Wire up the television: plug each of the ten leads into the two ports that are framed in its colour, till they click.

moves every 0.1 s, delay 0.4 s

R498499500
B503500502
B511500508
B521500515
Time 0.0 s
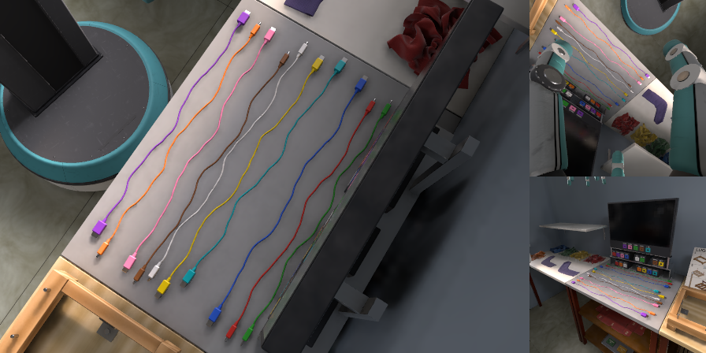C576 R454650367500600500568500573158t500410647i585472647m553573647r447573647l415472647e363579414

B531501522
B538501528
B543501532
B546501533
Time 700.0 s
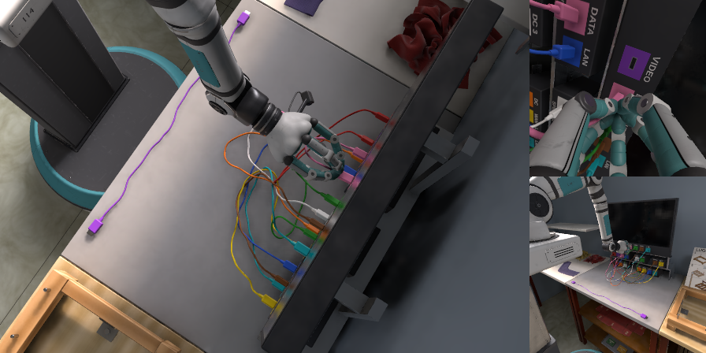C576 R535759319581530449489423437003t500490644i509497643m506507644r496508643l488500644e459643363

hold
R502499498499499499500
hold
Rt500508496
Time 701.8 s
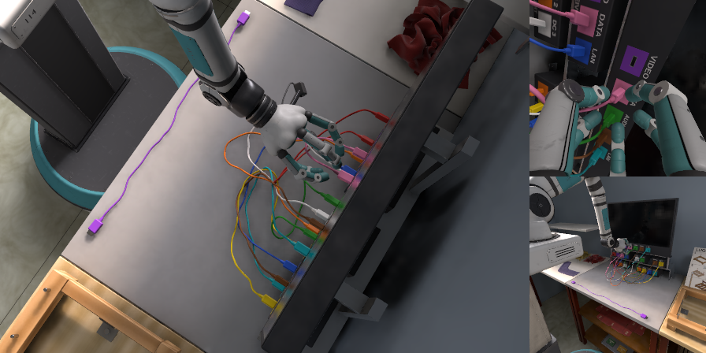C576 R529756323576543452499427432042t500470647i527491647m517523647r483523647l472491646e453628366

R455500496504517505500i501500500r499501500
R454509494502518503500t500496500i504499500m502504500r497504500l496499500
R455514493501519501500i505498500m503504500
R455517493501519501500t500496500l496499500
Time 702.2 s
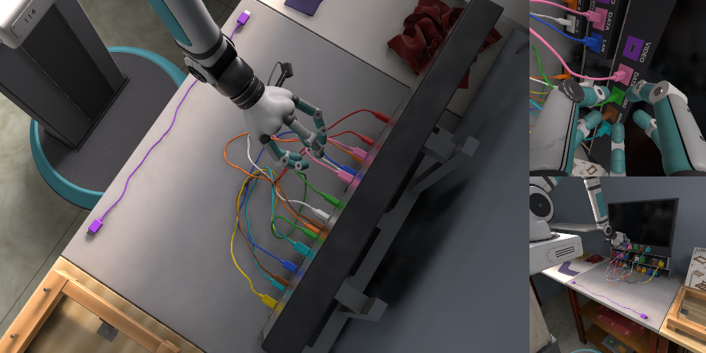C576 R517745326564559451501435424042t500470647i528491647m517523647r483523647l472491646e441613372

R455518493501519501500i502499500
R454519492501519501500
R454520492501519501500
R455519493501519501500
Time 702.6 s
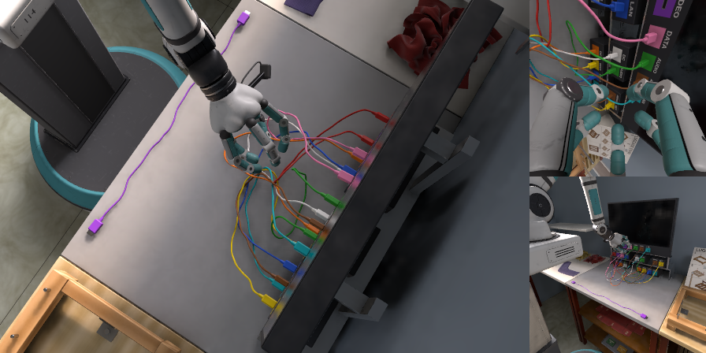C576 R497750323547563438483438423050t500467647i531490647m519527647r481527647l469490646e442613373

R455519493501519500500
R454519493501519500500
R454519492501519501500
R455518493501519501500
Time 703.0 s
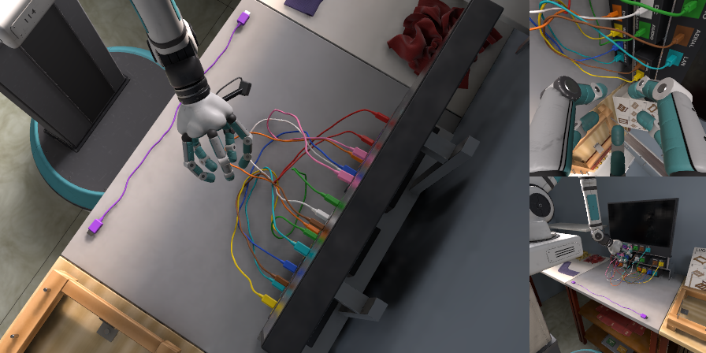C576 R477759319527565429463439430052t500466647i532489647m520527647r480527647l468490646e446618370

R455518493501519500500
R455519493501518500500
R454519493502518500500
R454519493502519500500
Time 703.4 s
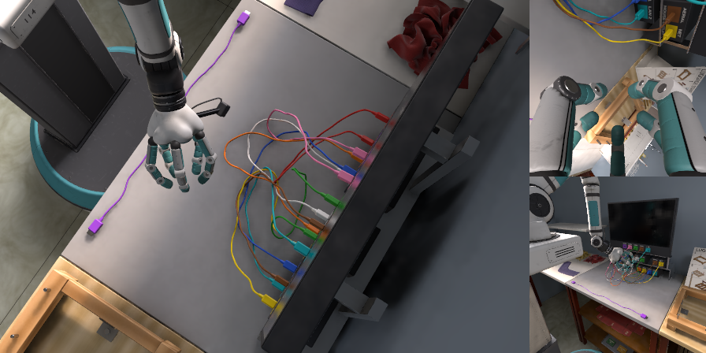C576 R457767316506567426445440442052t500466647i532489647m520527647r480527647l467490646e449625364

R455519493501519500500
R455521493501519500500
R455522493501518499500
R459523494501517499500
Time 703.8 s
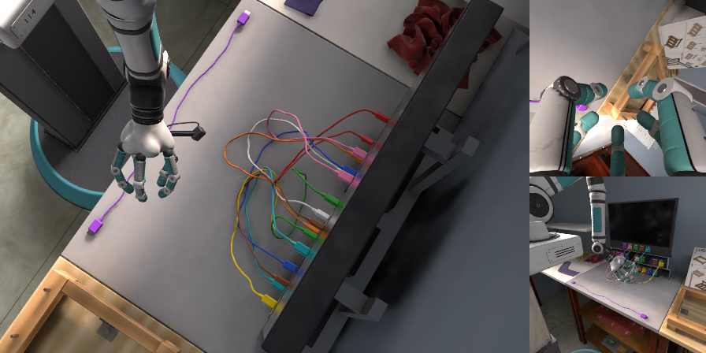C576 R437776313486568428431441458052t500466647i532489647m520527647r480527647l467490646e448632354

R464524495501515500500
R473524496501511500500
R483522498500506500500
R491514500500503500500
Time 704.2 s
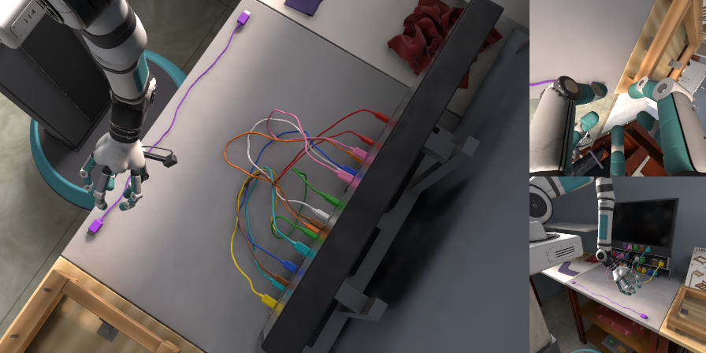C576 R417785310467569436422442477052t500466647i532489647m520527647r480527647l467490646e444642342

R497505500
hold
hold
hold
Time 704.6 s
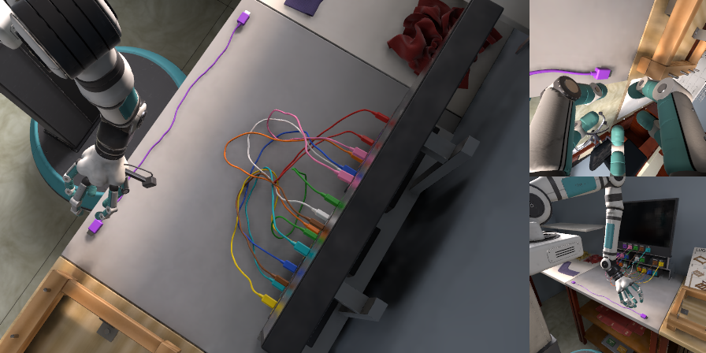C576 R407796308458570442419442488052t500466647i532489647m520527647r480527647l467490646e442651335

hold
R500500501
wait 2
R498508494
R497517488500501499500
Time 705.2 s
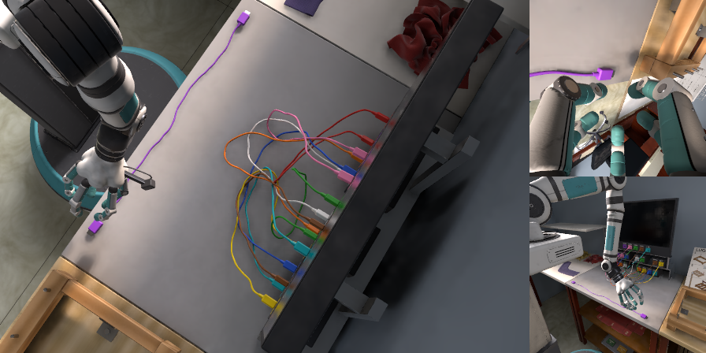C576 R407796308458570442419442489052t500466647i532489647m520527647r480527647l467490646e442651335

R497519486
R497517486
R496514488
R495511490
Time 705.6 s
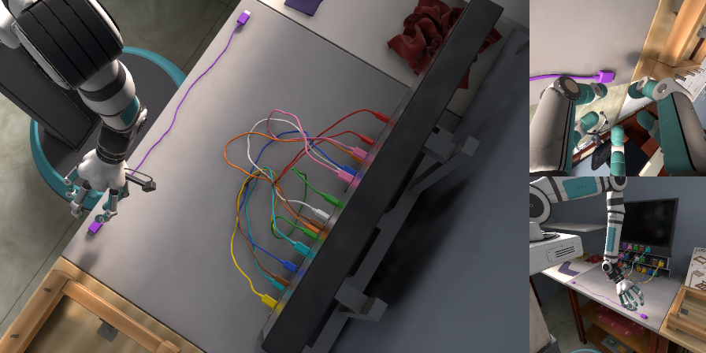C576 R407800306458570442419443489052t500466647i532489647m520527647r480527647l467490646e441655332

R495508491501500500500
R495505491
R497504495
R498503499t500502500i498501500m498498500r501499500l501500500
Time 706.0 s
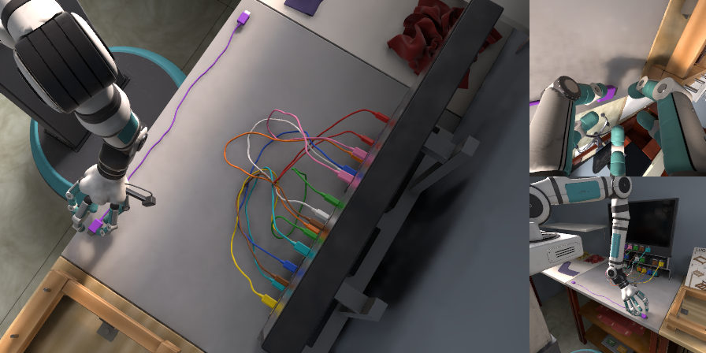C576 R405807300458570443419443489052t500466647i532489647m520527647r480527647l467490646e438661328

R499502501t500506500i495502500m496495500r503496500l505501500
R499502501t500508500i492503500m495493500r505493500l508502500
R500502501t500510500i490503500m494491500r506491500l510503500
R500502500t500501500i489503500m493491500r507491500l499499500
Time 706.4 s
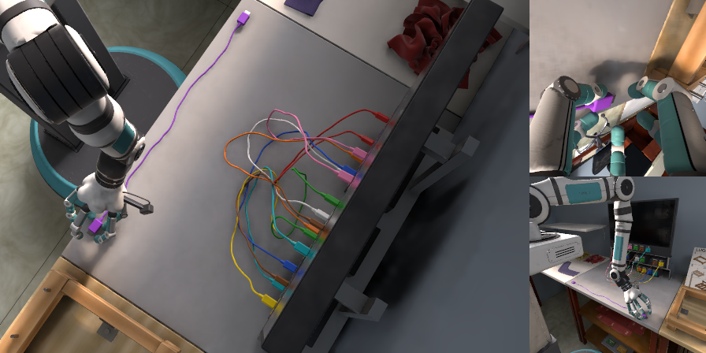C576 R404809298458571443419443489051t500467647i532489647m520527647r480527647l468490646e435663326

Rt500498500m496495500
Rm496495500r503495500
Rt500503499i497501498m498497498r501498498l504499499
Rt500507498i493503496m495493495r504494496l510501498
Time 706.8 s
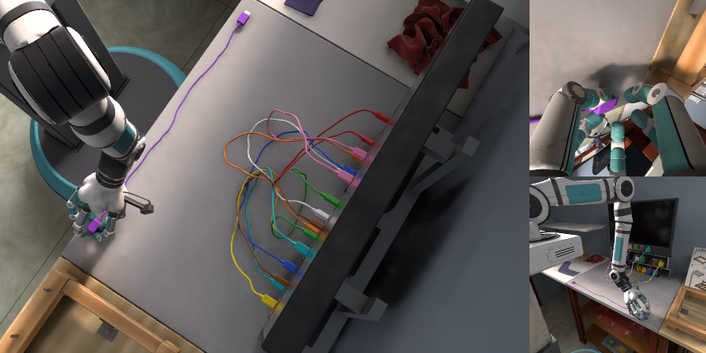C576 R404810298458571443419443489032t500475647i522493647m513518647r486519647l473494647e436664326

Rt500511496i488504493m492489492r507490493l515503495
Ri491503495m494492495r506492495l514501495
Rt500504498i499500499m500499499r501499499l508496497
Rt500501499i503500501m502502501r499503501l505495498
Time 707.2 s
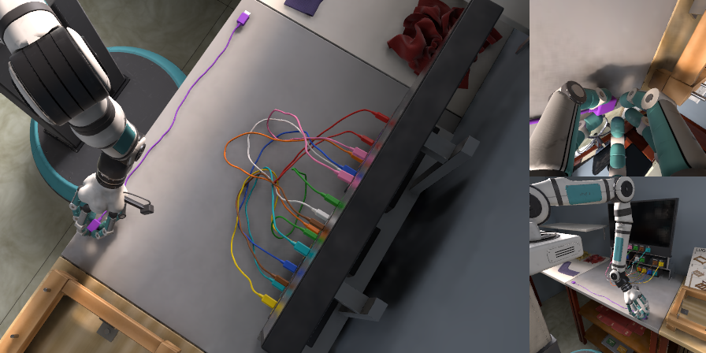C576 R404810298458571443419443489022t500475646i516495645m509513645r490513645l473494646e436664326

Rl505495499
hold
hold
R503490503500499499500t500504499i499501500m499499500r502499500l508497498
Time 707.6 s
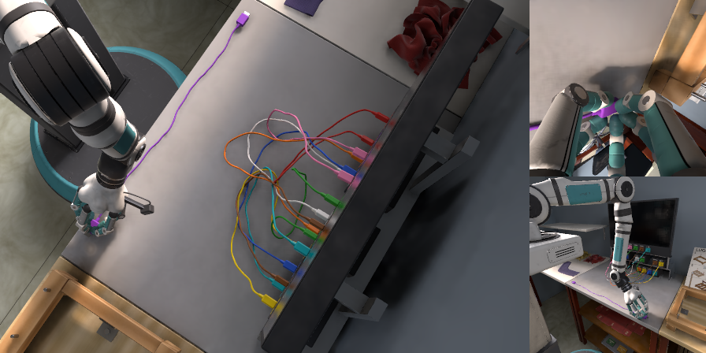C576 R404810298458571443419443489014t500477645i511495643m506509642r492509643l475498645e436664326

R507481505499497499500i499501499r502499499l508497497
R513474509499494500500t500505498
R518470513499491500500i499501499m499499499
R524468517498489500500
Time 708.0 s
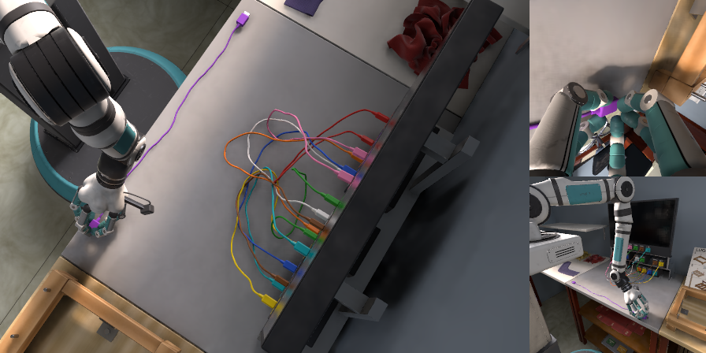C576 R405809298459571443419443488016t500477646i512495643m507510643r492510643l474497646e436663327

R528470521498487500500i498501499m499498498r501499499l508497497
R531473525498485499500t500506497i496502498m497497497r503497498l510497496
R532477526498484499500t500508496i495502497m496495496r504496497l512498495
R532480527498483499500t500509495i494503496m496494496r505495496l514498494
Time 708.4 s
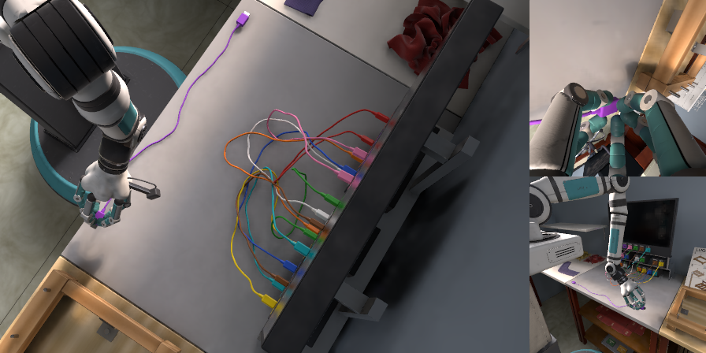C576 R413796303466570437420443479015t500477646i512496643m507509643r492510643l475498645e441651334

R533482528498483499500t500510495i493503495m495493495r505494495l515497494
R533484529498483499500t500508496i496503497m497496497r504497497l512496495
R533486530498483499500t500506498i498503499m498498499r503499499l510495497
R532487531498484498500t500506497m498497498r503499499l511495497
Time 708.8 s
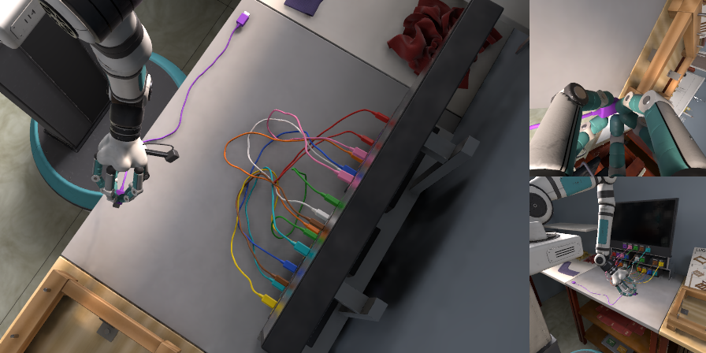C576 R428786314483568429427443463011t500478645i509495641m505507641r493507641l477500644e451643349

R532488532498484498500m498498498l510494497
R532489533499484498500t500506497r503499499
R531490533499484498500m498498498
R531491533499485498500
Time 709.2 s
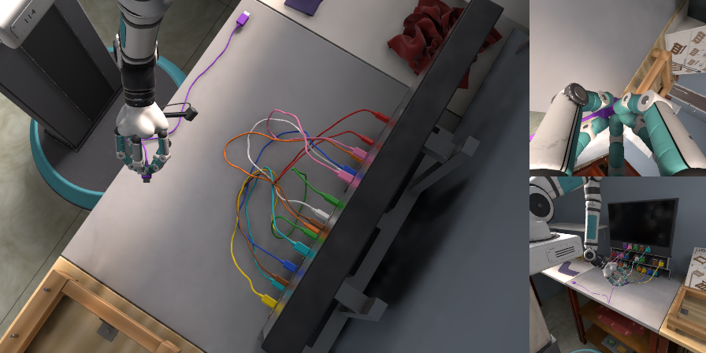C576 R443780328503566425437443447010t500479645i508494641m505507641r493506641l477501644e459638367

R531492534499485498500
R530493535499485498500
R530493535499485498500
R531494534499485498500
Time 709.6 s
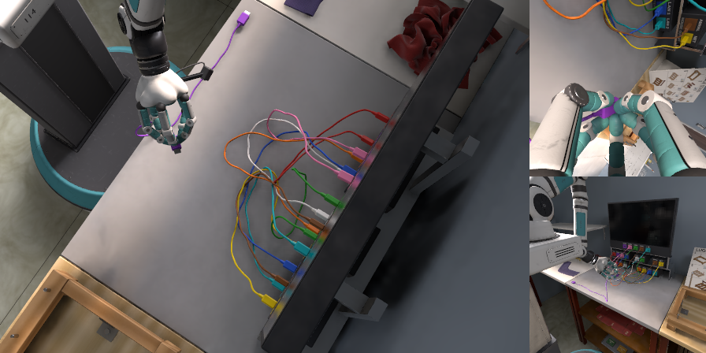C576 R458775342522564427450443435011t500479645i508495641m506507641r493506641l477501644e463635385

R531494533500485498500
R532494532500485498500
R534494531500485498500
R537494528500486498500
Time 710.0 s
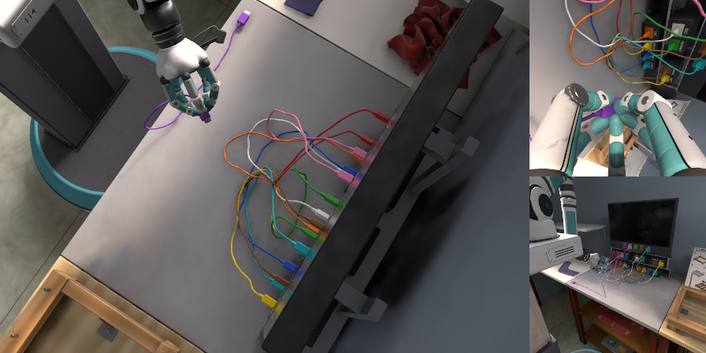C576 R472772358540562432464443426011t500479645i508495641m506507641r493507641l477501644e463633401

R539495524500487498500
R541495518500487498500
R544495512500488498500
R546497503500490499500t500507496i497504497m496496497r504498497l512495495
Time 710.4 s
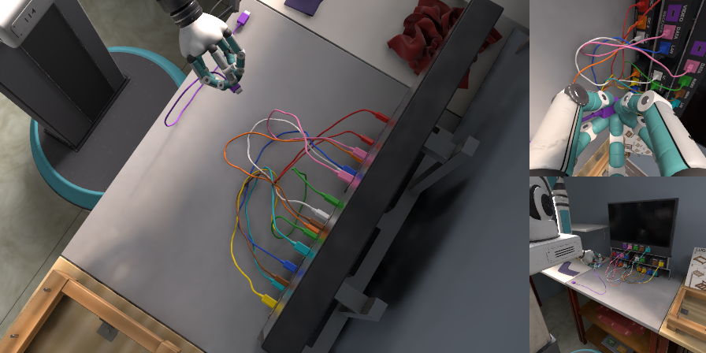C576 R488770372555561443479443420011t500479645i508495641m506507641r493507641l477501644e460631409

R546498494500492499500t500507497i497504498m497497498r503498498l511495496
R544501486500494499500t500508496i496504497m496495497r504497497l513495495
R541504480501495499500t500509495i494504496m495494495r505495496l515496494
R536508474t500510495i494505496m495493495r506495496
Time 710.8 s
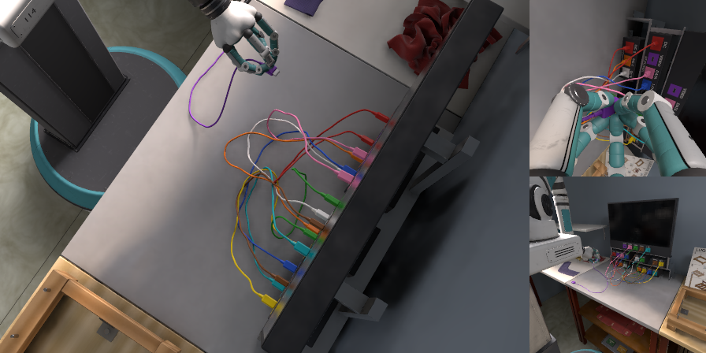C576 R508769378565559453492443418010t500479645i508495641m505507641r493506641l477501644e460630407

R531510470i494505496
R527511471500499500500l515495494
R523510474
R521510478
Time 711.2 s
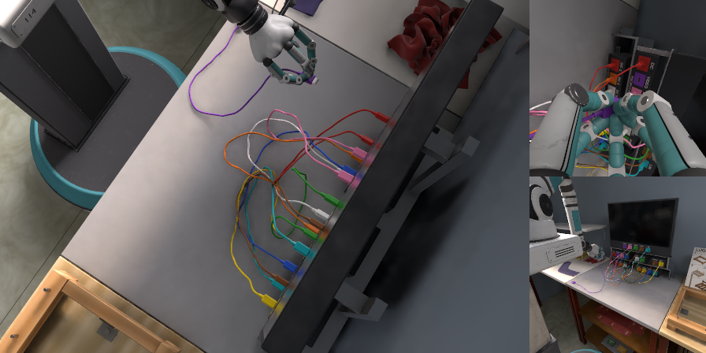C576 R527771371569559458497444417009t500479645i506494640m505506641r493505641l478501644e463634397

R519509481
R519509482t500508496i500505499m495496496r504498497l513494495
R519508483t500507497i502504500m496497498r503499499l511494496
R516507486t500505498i503504501m497499499r502501500l509493497
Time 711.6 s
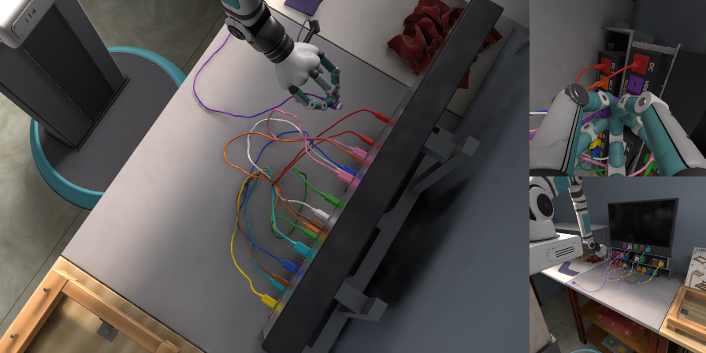C576 R538776359569559458498444417008t500479645i504494639m506506641r494505640l478502643e466641389

R513506489t500506497
R507503494
Rm497497497r502500499
Rl510494497
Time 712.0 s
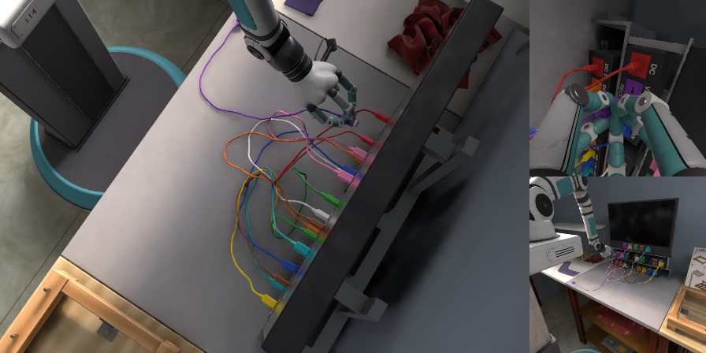C576 R547780352569559458498444417010t500479645i505494640m506506642r494505641l478502644e468648384

hold
hold
hold
R498498499
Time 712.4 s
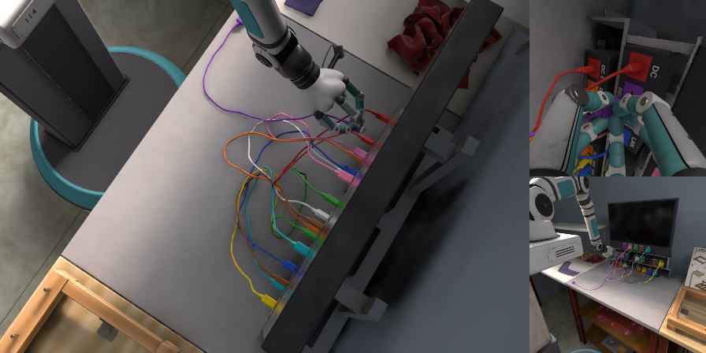C576 R549782351569559458498444417011t500479645i506495640m507507642r494506641l477501644e468650383

hold
hold
hold
R502499498502501501500
R506499495504501502500
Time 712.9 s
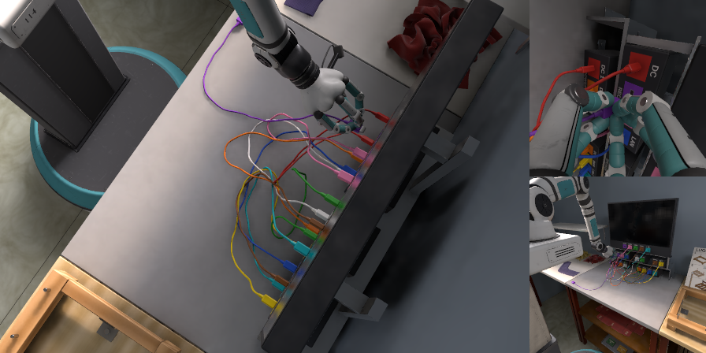C576 R549781351569559458498444417011t500479645i506495640m507508642r494506641l477501644e468649383

R508498493505502503500
R508498493506502504500
R508498494505501503500
R508498494504501502500
R507499495
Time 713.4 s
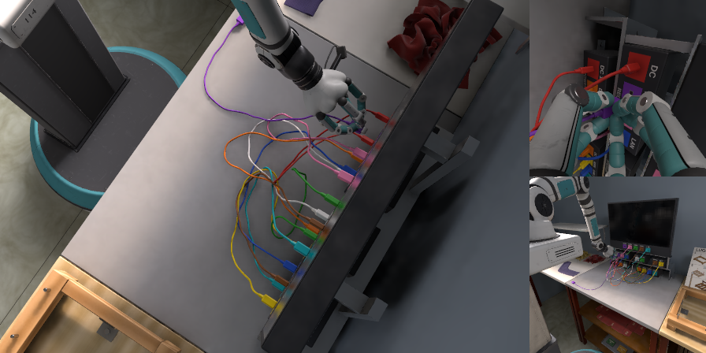C576 R551782349567562460498447415011t500479645i506495640m507508642r494506641l477501644e468649382

R505499495
R503499496
R503498497
hold
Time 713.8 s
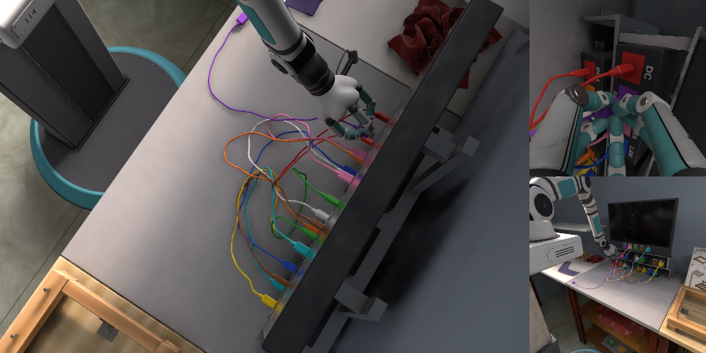C576 R555781347564567462498452412011t500479645i506495640m507508642r494506641l477501644e468649380

Rt500507496i499503498m495495496r503498498l512495495
Rt500509495i497504497m494494495r504497497l514495494
Rt500510495i496504497m493492494r505495496l515496493
R500498499499500499500t500512493i494505495m492490491r507493494l518496491
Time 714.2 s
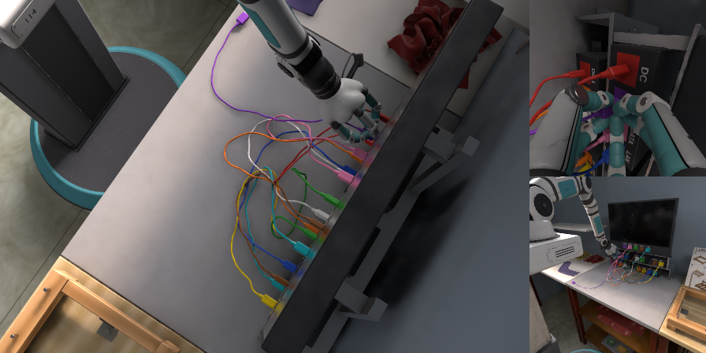C576 R557782346563568463499453412011t500479645i506495640m507508642r494506641l477501644e468650380

R499498499496500494500t500517491i489507491m488486487r510489490l524498487
R499499499493501489500t500517490i489508490m488486486r510489489
R499500500491501487500t500517490m488486487r510489490l525497487
R499499500490501487500t500517490i490509492
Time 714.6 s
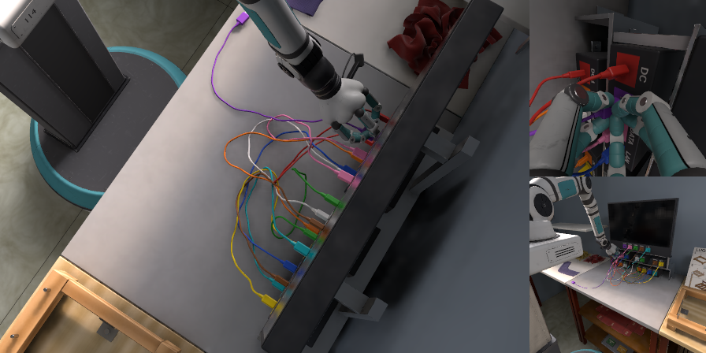C576 R557781346563568463499453412009t500479645i504495639m506506642r494505640l478502643e468650380

R499498499490500487500
R500498499491500487500
R500498499494501491500
hold
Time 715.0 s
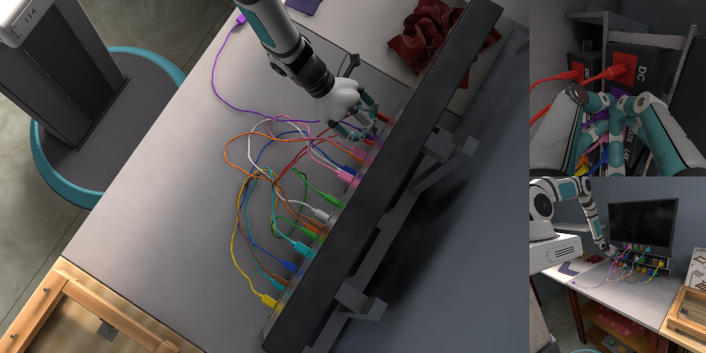C576 R556781346572554456491445417006t500480644i502494637m506504640r495502638l480504642e470656382

hold
R501497498499500493500
R500498497499500488500
R500499497499500485500
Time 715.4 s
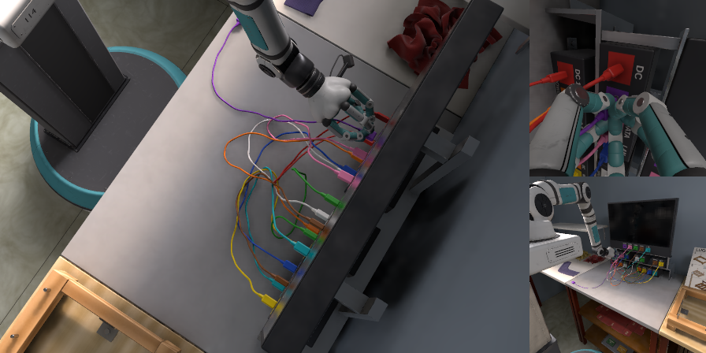C576 R556781346578539451482439423005t500480644i501493637m506504640r495502639l480504642e471661383

R500498497499500485500
R501498498499500490500
R502497498
R502496497500501497500
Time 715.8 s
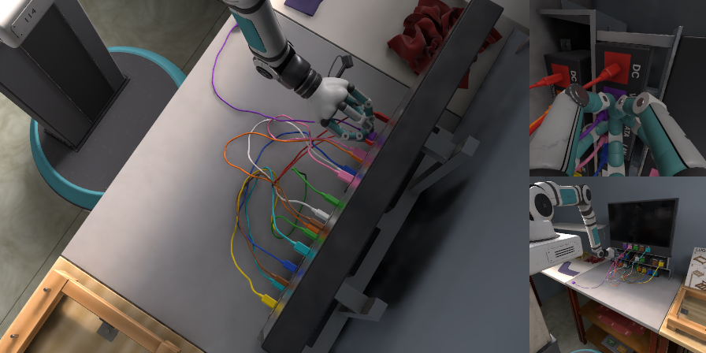C576 R556781346581531451476441423005t500480644i501493637m506503640r495502639l480504642e472667383

R502496496502501497500
R502497496500500499500
R502497496497500500500
R503498497496500501500
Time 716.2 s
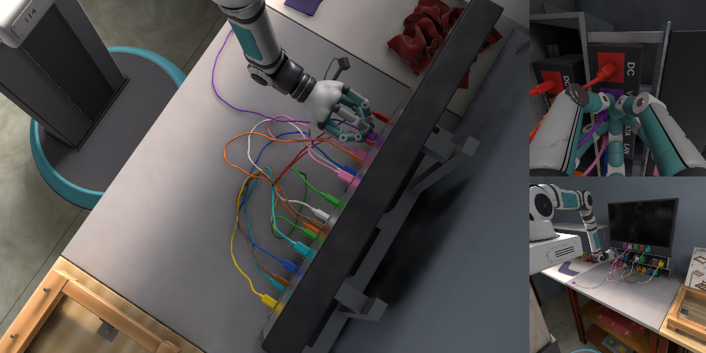C576 R556781346584522451470443423005t500481644i501493637m506503640r495502639l480504642e472670382

R503499498496501501500
R503498498499501499500
R503497497502500498500
R503496496
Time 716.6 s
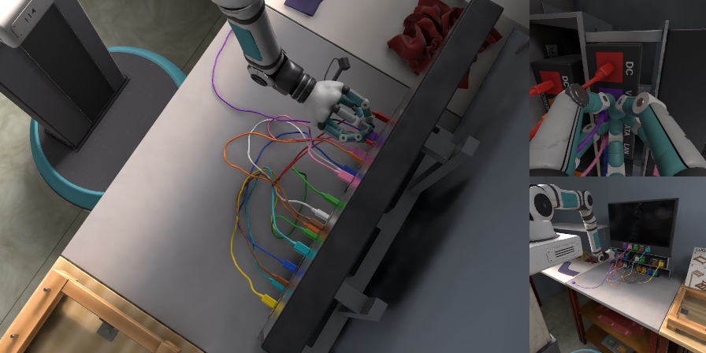C576 R556781346584521451470443424005t500481644i501493637m506503640r495502639l480504642e472670382

R503496496500500498500
hold
hold
R504498497498501496500
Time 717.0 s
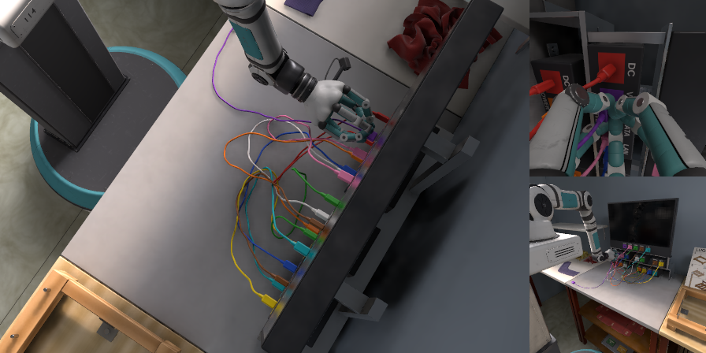C576 R556781346584522451471443424005t500481644i501493637m506503640r495502639l480504642e472670382

R504498497496501494500
R504498497497500495500
R505497497
R504496496501500497500
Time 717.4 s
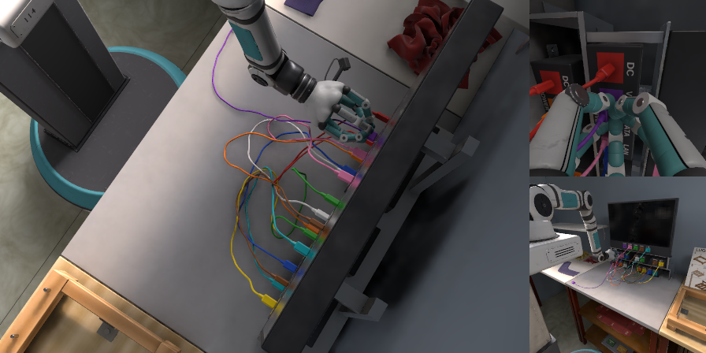C576 R556781346584521451470443424005t500481644i501493637m506503640r495502639l480504642e472671382

R504496496502500497500
R504497495500500498500
R504497495497501500500
R505498496496501501500
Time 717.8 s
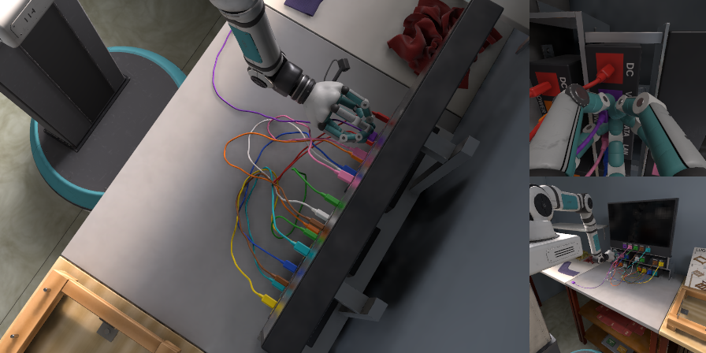C576 R556781346585517450468442425005t500481644i501493637m506503640r495502639l480505642e472674382

R505498497496500500500
R505498497498500499500
R504497497501501498500
R504496497502501497500
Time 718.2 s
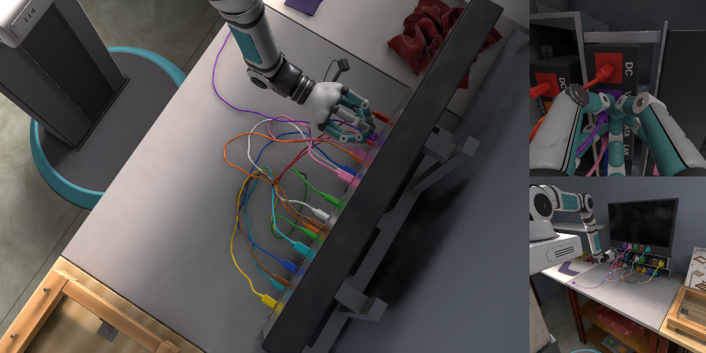C576 R556781346585517450468442425005t500481644i501493637m506503640r495502639l480505642e472674382

R504496496
hold
hold
R502497497500500499500t500514492i493506494m489490489r508493492l520498489
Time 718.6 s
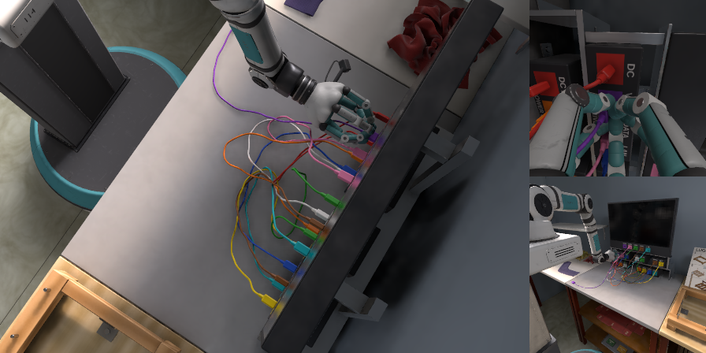C576 R557781346585516450468441426005t500481644i501493637m506503640r495502639l480505642e472674382

R501496498500500500500t500503497i507501502m498503498r500505500l509496496
R500496499501501500500t500491502i523495508m509517505r490519507l494492503
R498496500502501501500t500487503i529494509m513522506r486523508l487490504
R496496501502500502500t500487503i524497507l486489505
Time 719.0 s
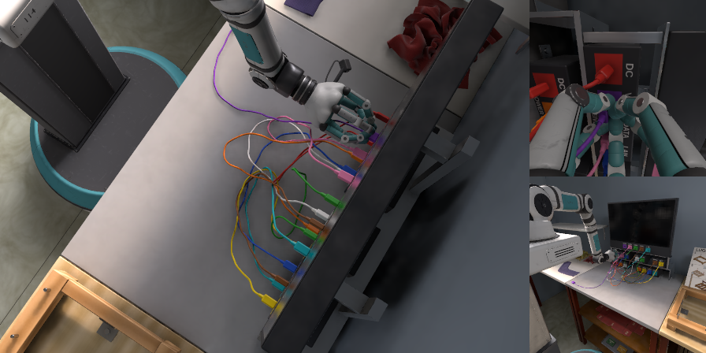C576 R557781346585516451468442425005t500481644i501493637m506503641r495503639l480505642e472674382

R494496503503500502500t500490502l488490504
R493496504504500503500t500493501l496490502
R491495505505500505500l501495500
R490491506506500506500l503499499
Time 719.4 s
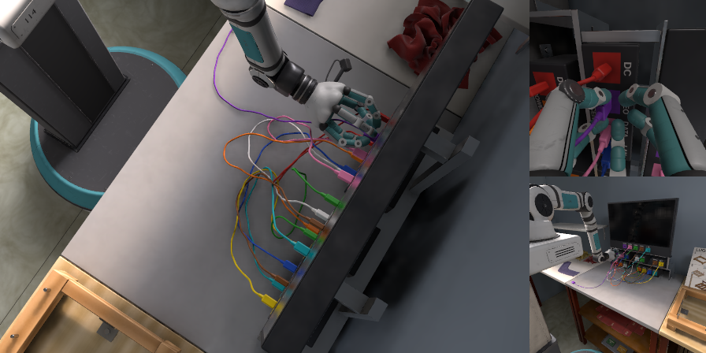C576 R556780345585519451469443424042t500470646i526489646m517522646r484523646l470497645e472671382

R488488507507500508500t500502500l503501499
R485482508509500510500t500504500
R482477509511499512500
R480476512511496513500
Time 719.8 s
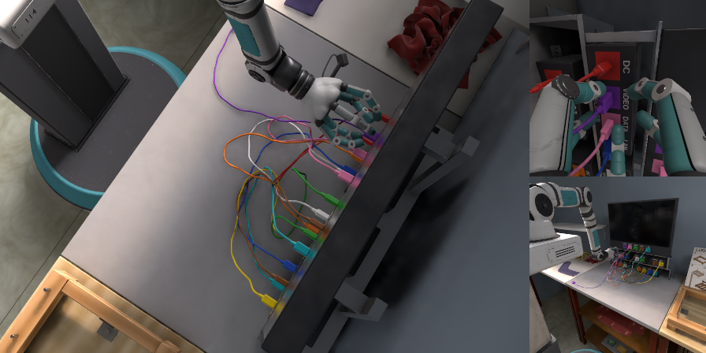C576 R553779348583529452473446420052t500463647i531490646m519526647r481526646l467489647e471663383

R479479516509491512500t500500499i502500500m501502500r499502500l499500500
R478488519505487510500
R477497521501484508500t500499500r499501500
R478502522499481506500
